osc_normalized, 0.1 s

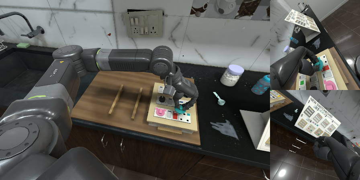R 321 -459 221, 0 0 -100, 96 27 0, 0, tips 33 78 95, 28 110 121, 5 40 64, -10 38 59, -22 38 55. L 430 105 117, -1 1 -100, -54 84 1, 6, tips 15 -35 124, 24 -57 126, 7 -57 125, -10 -42 56, -22 -42 51. Base. Head 38 44. Camera 70 49 540, 54 44 -72, 61 -79 -2

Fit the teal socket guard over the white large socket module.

[0.000, 0.000, 0.000, 0.000, 0.000, 0.000, 1.00, 0.000, 0.000, 0.000, 0.000, 0.000, 0.000, 0.000, 0.000, 0.000, 0.000, 0.000, 0.000, 0.000, 0.000, 0.000, -0.001, -0.038, -0.031, -0.006, -0.007, -0.048, 1.00, 0.000, 0.000, 0.000, 0.000, 0.000, 0.000, 0.000, 0.000, 0.000, 0.000, 0.000, 0.000, 0.000, 0.000, 0.000, 0.000, 0.000, 0.000, 0.000, 0.000]
